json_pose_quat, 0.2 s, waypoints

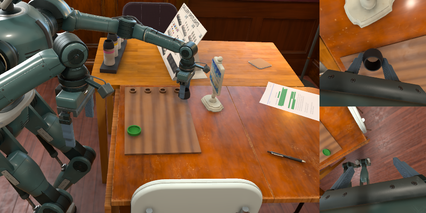R 400 -330 319, 1 0 -100, 0 -100 0, 110. L 599 318 49, 1 0 -100, -21 -98 -1, 52. Base. Camera 693 -911 838, -13 80 -58, 98 20 5
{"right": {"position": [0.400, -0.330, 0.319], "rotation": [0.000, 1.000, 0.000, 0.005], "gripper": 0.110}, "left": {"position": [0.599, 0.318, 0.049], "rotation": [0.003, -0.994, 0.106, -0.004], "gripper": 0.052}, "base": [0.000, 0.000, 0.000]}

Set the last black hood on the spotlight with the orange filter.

{"left": {"position": [0.585, 0.333, 0.082], "rotation": [0.002, -0.994, 0.106, -0.003], "gripper": 0.043}}
